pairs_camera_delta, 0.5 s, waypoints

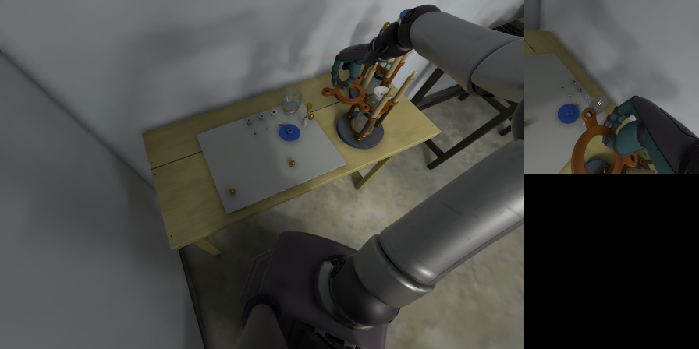R 242 -283 672, 0 45 90, -65 -68 34, 9, tips 15 33 125, 24 57 126, 6 58 125, -10 42 56, -22 42 51. Camera 750, 0 -45 -89

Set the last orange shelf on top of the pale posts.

position x=+88 y=-52 z=-23 rotation rx=-0.3 ry=+11.0 rz=+21.2 grip=-9 thumb thumb_x=+4 thumb_y=+16 thumb_z=-5 index index_x=-2 index_y=-10 index_z=-4 middle middle_x=-1 middle_y=-7 middle_z=-3 ring ring_x=+0 ring_y=+0 ring_z=+0 little little_x=+1 little_y=-1 little_z=+0
